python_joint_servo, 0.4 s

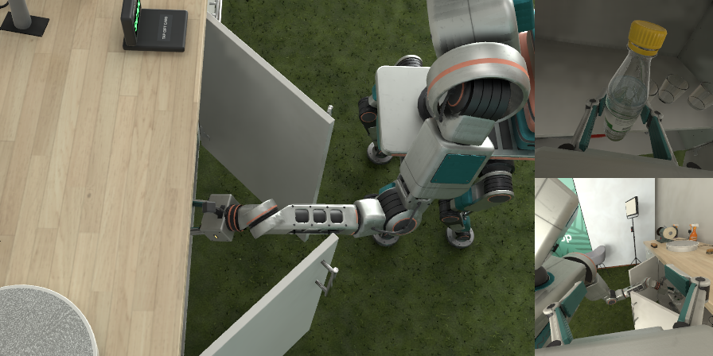R joints 77 35 -11 137 -90 73 -25, 416 -61 1148, -2 100 -7, 100 3 8, 144. L joints 38 18 9 90 -152 54 -42, 803 417 659, 88 -18 -43, -21 -98 0, 58. Torso joints 127. Camera 600 1116 2196, -2 -47 -88, -100 -2 3
right.servo_j([1.342, 0.609, -0.199, 2.387, -1.576, 1.277, -0.440])
right.gripper.move(0.144)
left.servo_j([0.661, 0.320, 0.151, 1.570, -2.658, 0.940, -0.733])
left.gripper.move(0.058)
torso.move(0.127)

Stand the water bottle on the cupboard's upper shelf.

right.servo_j([1.340, 0.608, -0.198, 2.386, -1.574, 1.278, -0.442])
left.servo_j([0.963, 0.289, 0.137, 1.085, -2.634, 0.737, -0.778])
left.gripper.move(0.053)
